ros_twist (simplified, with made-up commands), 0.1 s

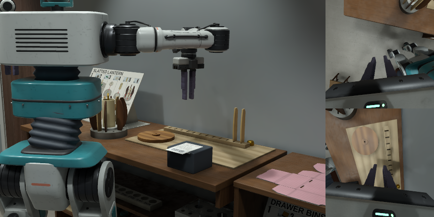R 458 -406 198, 0 0 -100, 62 -78 0, 23. L 300 300 308, 0 0 -100, -26 -97 0, 30. Base. Camera -1257 -539 482, 97 14 -19, 14 -99 0

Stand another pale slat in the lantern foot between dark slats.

right_twist: {linear: {x: -0.072, y: -0.241, z: -0.010}, angular: {x: 0.02, y: 0.02, z: -1.89}}
right_gripper: {position: 0.023}
left_twist: {linear: {x: 0.000, y: 0.000, z: 0.000}, angular: {x: 0.00, y: 0.00, z: 0.00}}
left_gripper: {position: 0.030}
cmd_vel: {linear: {x: 0.000, y: 0.000}, angular: {z: 0.00}}
